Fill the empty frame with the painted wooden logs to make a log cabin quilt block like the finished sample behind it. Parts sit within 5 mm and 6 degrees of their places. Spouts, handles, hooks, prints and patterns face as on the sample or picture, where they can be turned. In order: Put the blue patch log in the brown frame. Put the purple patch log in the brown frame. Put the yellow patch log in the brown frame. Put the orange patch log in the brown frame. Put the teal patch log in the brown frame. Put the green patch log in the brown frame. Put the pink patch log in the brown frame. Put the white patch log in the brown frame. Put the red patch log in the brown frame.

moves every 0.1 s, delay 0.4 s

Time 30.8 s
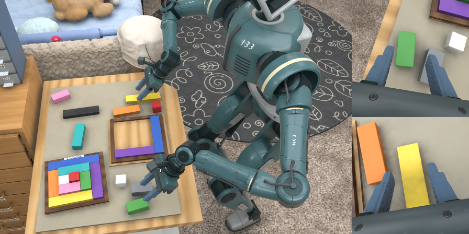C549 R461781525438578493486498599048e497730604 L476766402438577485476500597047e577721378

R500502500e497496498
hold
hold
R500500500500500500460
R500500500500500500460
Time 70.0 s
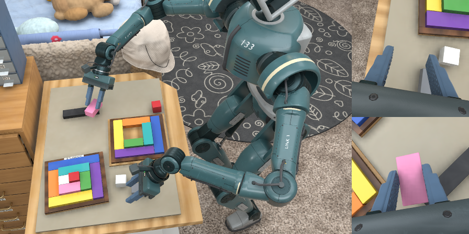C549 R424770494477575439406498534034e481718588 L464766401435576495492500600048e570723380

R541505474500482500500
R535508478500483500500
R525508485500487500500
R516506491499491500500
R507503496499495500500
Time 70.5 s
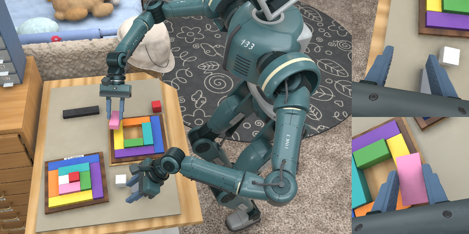C549 R447771479499576435400499501034e480720582 L464766401435576495492500600048e570722380

hold
hold
hold
hold
hold
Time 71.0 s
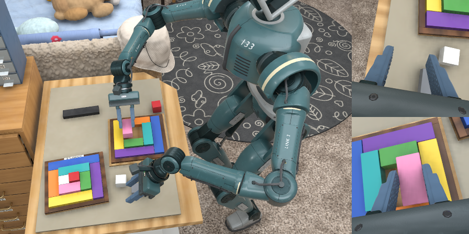C549 R455773474509575435401499486034e480723579 L464766401435576495492500600048e570722380

R499500500
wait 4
R501502501501500500500
R501504501
R501505500
R500506500
R500506500
R499506500
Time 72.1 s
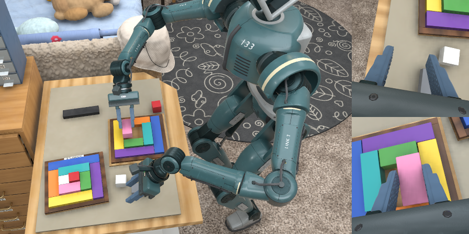C549 R455774475508576435401500487034e480723579 L464766401435576495492500600048e570722380

R499506500
R499505500
R499505500
R499505500
R499506500
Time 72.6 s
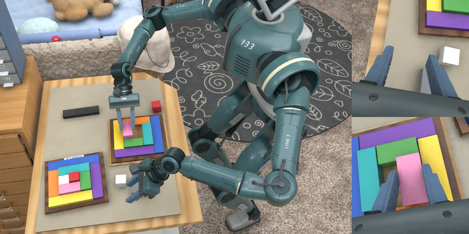C549 R455777475508576435401500486034e480725578 L464766401435576495492500600048e570722380

R499506500
R499506500
R499505499
hold
hold
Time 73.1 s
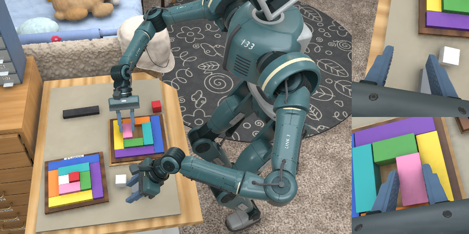C549 R455780475509576435401500486034e481726577 L464766401435576495492500600048e570722380

hold
R499501500500500500511
hold
R500500500
L500500500
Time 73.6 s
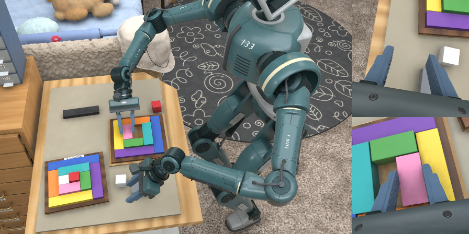C549 R455781474509576435401500486034e481727577 L464766401435576495492500600048e570722380

R500496501 L499500501
R500490501 L499500504
R499482505500502500500 L497500508
R499475512501506500503 L494500513
R497476523501510500500 L491500518e487502504
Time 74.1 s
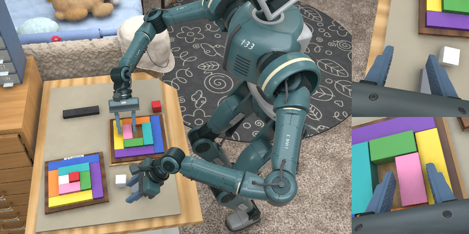C549 R454781475509576435401500486045e481726577 L463766401435576495492500600048e570723380

R495483533501512500500 L489500521
R493491541502514499500 L488499522
R493495544502514499500 L488500522
R493496546502514500500e517486539 L489502522
R493497547501514500500e519485537 L489506522
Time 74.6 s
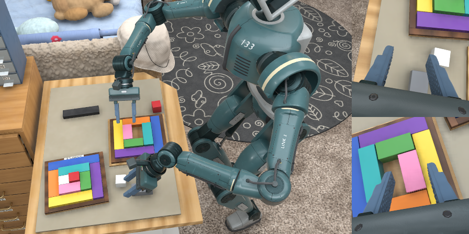C549 R453771484500576436400499499048e482720588 L460766408435576495492500600048e564724382

R493496544501514500500 L490511520
R494498541502514499500 L491517517
R496498531502512500500 L494518512
R497499522501509500500 L496515507
R498499512500505500500 L499509504
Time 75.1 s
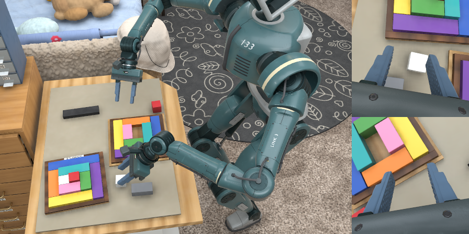C549 R449768507484578440403499525048e491713607 L454769420435576495492500600048e556728387

hold
L500500500
hold
hold
hold
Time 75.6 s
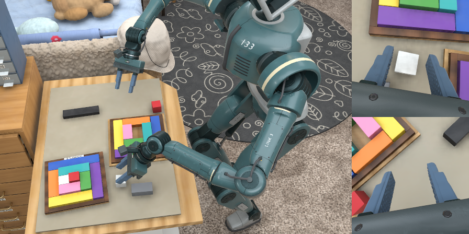C549 R448767518476579443407499538048e497711614 L453775423435576495492500600048e553732390

hold
L500500499
hold
L500499499
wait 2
L500502500
L499504500
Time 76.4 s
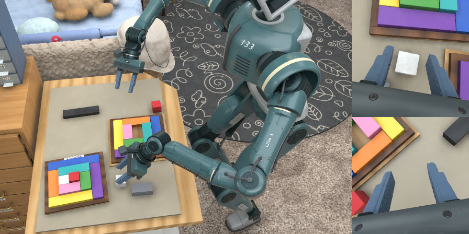C549 R448767517476579443407499538048e497711614 L452775423435576495492500600048e554731390

L499508500
L499510500500501500500
L500512500
L500512500
L500510500
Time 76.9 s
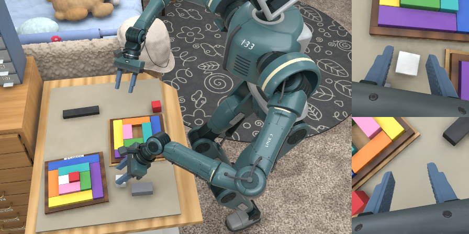C549 R448767517476579443407499538048e497711614 L452776423435576495492500600048e553732390

L500506500
hold
hold
L500500501500500500460
L500500501500500500460
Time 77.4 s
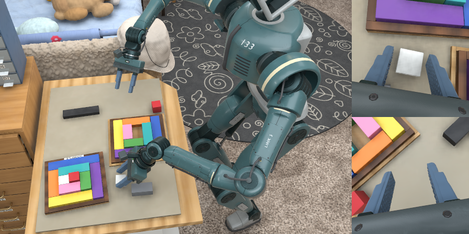C549 R448767517476579443407499538048e497711614 L452781423435576496493500600048e554734391

L500500500500500500460
L500500500500500500464
hold
hold
hold
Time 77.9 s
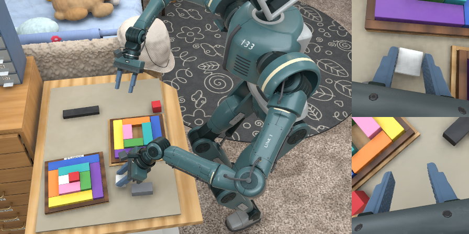C549 R448767517476579443407499538048e497711614 L452781423435576496493500600035e554734391

hold
L500493500
L500486501
L501475506
L503470515500499500500
L505474528
L506484539500499500500e484501510
L507494547500498500500e481506516
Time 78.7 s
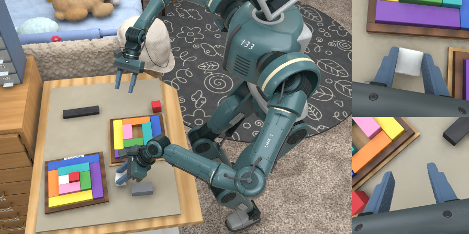C549 R448767517476579443407499538048e497711614 L452776424435576496493500600034e553732391

L508498552500498500500
L509500554500498500500
L509500553
L509501553500499500500
L509502553500499500500e477509533
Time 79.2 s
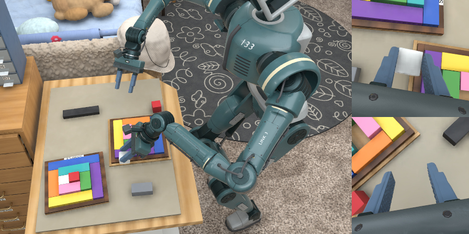C549 R448767517476579443407499538048e497711614 L456768444435576494490500599034e545734397

L508505549500498500500e476500529
L506507542e476492524
L505508529500499500500e483491516
L503506517e490495510
L502503508e495498505
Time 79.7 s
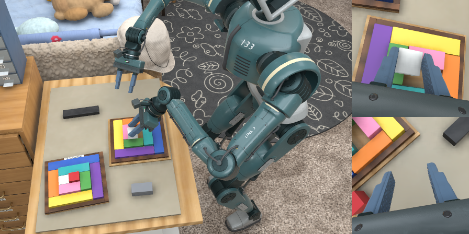C549 R448767517476579443407499538048e497711614 L461769471435576492487500599034e534738413

hold
hold
hold
L499501499
L500503499500499500500e498496499
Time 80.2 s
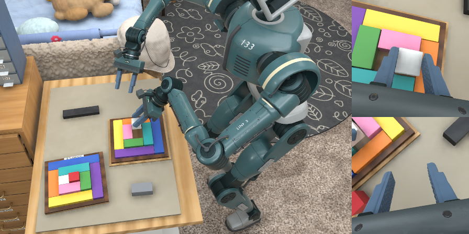C549 R448767517476579443407499538048e497711614 L462772480435576491486500599034e529736418

L500505500e497494499
L500506500e497493498
L500506500e498494498
L500506500e498495498
L500506500e497494499
L500506501e497494499
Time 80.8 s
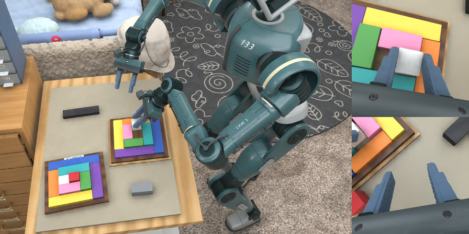C549 R448767517476579443407499538048e497711614 L462774480436576491485500599034e528734417

L500505501e498496500
L500505501e499500500
L500506501
L500506501
L500505501
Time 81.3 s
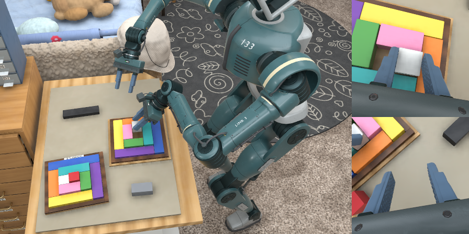C549 R448767517476579443407499538048e497711614 L462777480436576491485500599034e527731417

L500506500
L500505500
hold
hold
L500501500500500500511
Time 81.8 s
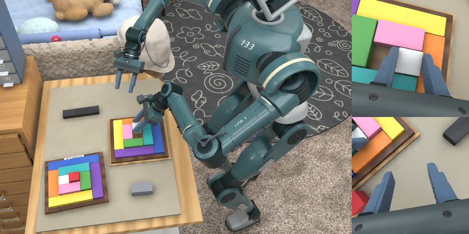C549 R448767517476579443407499538048e497711614 L462780481436576491485500599034e527733417

hold
hold
hold
R501500500500499500500 L500496500
R504500499500497500500 L500490499
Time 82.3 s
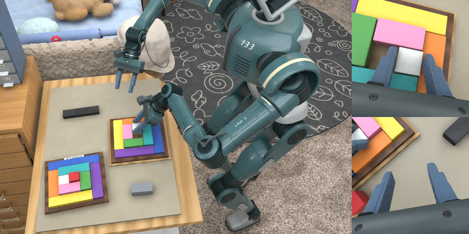C549 R448767517476579443407499538048e497711614 L462780481436576491485500599045e527733417

R509500498500494500500 L502482494500501500500
R516500496500491500500 L505475487500504500503
R521500495500490500500 L508476476500506500500
R525500494500489500500 L513484465500507499500
R527500494501488500500 L516492457500507499500
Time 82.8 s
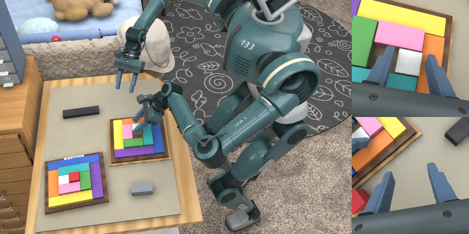C549 R450767517479579442406499534048e497711614 L462776480435576491486500599045e527731416

R528500493501488500500 L518496452500508500500e539484454
R527500493500488500500 L519497450500508500500e544481455
R527500494500488500500 L519497449500508500500e548480460
R528501495500488499500 L519497450500508499500e550479465
R527502494500488499500 L519497450500508499500
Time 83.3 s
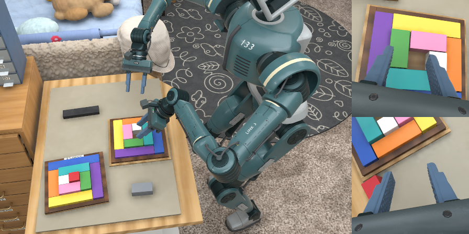C549 R462767514490579440401499514048e498711615 L469769461435576499498500600048e539724396

R525507494500489500500 L518497453500507500500
R521512495500489500500 L516497457500507500500
R516514497500490500500 L512497467500506500500
R509511499500493500500 L508498478500505500500
R504507500500496500500 L504500488
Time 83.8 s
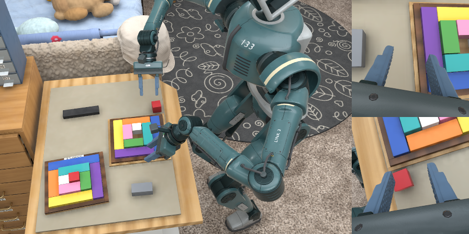C549 R476769510504579439400499493048e498712614 L479767436436576508512500599048e565714378

hold
L500500499
hold
hold
R499502500500499500500
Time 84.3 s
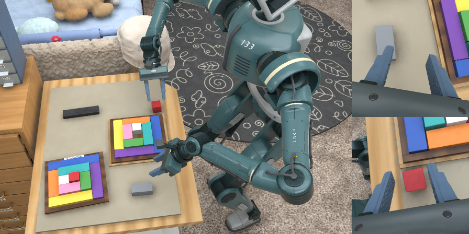C549 R481773510511579440402499482048e497714613 L483766425437576513520499598048e577709375

R499504500
R499508499
R500511499
R500512499
R500512500
R500509500500499500500
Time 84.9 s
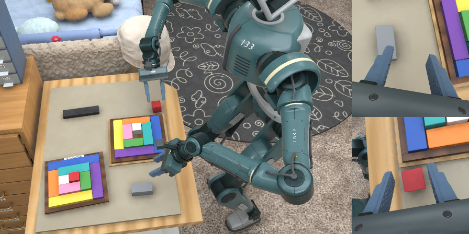C549 R481775510511579440402499481048e497715612 L483766425437576513519500598048e576709375

R500505500
R499502500
hold
hold
R501500500500500500460
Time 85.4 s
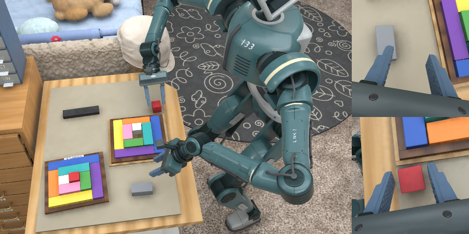C549 R481780509512579440402499480048e497717611 L483766425437576513519500598048e576709375

R501500500500500500460
R500500500500500500460
R499500500500500500465
hold
R500500500
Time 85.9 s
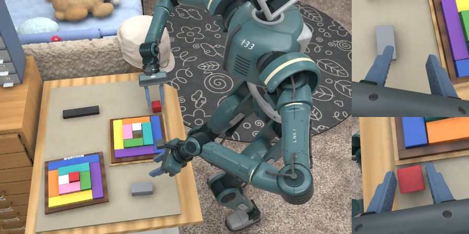C549 R481780509512579440402499480035e497717611 L483766425437576513519500598048e576709375

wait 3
R500494500
R499486499
R497475494e494489497
R495470487500501500500
R491475476
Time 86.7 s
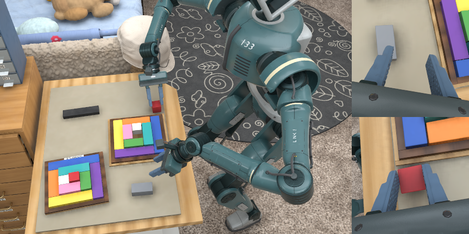C549 R481780509512579440402499480034e497717611 L483766425437576513519500598048e576709375

R487485468500502500500
R483493461500502500500
R482498458500502500500
R482500456500502500500
R482501457 L500500500500501500500
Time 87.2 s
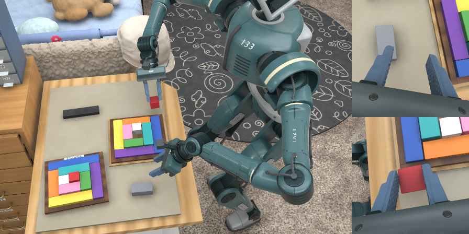C549 R478769502511579440402499481034e490714605 L483766425437576513519500598048e576709375

R484504460500502500500
R486508466500502500500
R490508476
R493507485499501501500
R497504493
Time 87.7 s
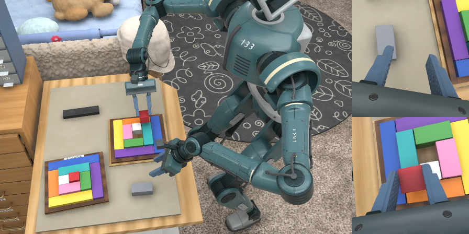C549 R468768480510580440401500484034e480719584 L483766425437576513520500598048e577709375

R499501498500501500500
hold
hold
hold
hold
